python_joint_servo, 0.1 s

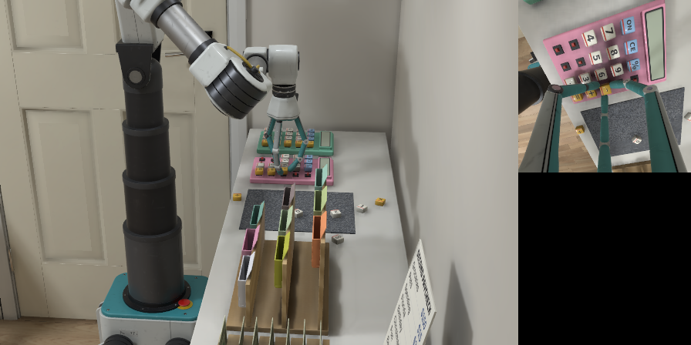R joints 50 30 -95 120 48 -87 138, 365 -15 38, 0 0 -100, 70 -72 0, 22, tips 0 -18 199, 16 9 199, -15 9 200. Torso joints 488. Base. Camera 465 -1842 853, -8 91 -41, 100 9 0
arm.servo_j([0.875, 0.531, -1.650, 2.093, 0.830, -1.516, 2.408])
arm.gripper.move(0.022)
arm.move_thumb(0.000, -0.018, 0.199)
arm.move_index(0.016, 0.009, 0.199)
arm.move_middle(-0.015, 0.009, 0.200)
torso.move(0.488)
base.move(0.000, 0.000, 0.000)

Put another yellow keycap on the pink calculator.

arm.servo_j([0.872, 0.530, -1.652, 2.087, 0.825, -1.511, 2.406])
arm.gripper.move(0.007)
arm.move_thumb(0.000, -0.015, 0.198)
arm.move_index(0.013, 0.006, 0.198)
arm.move_middle(-0.012, 0.007, 0.199)
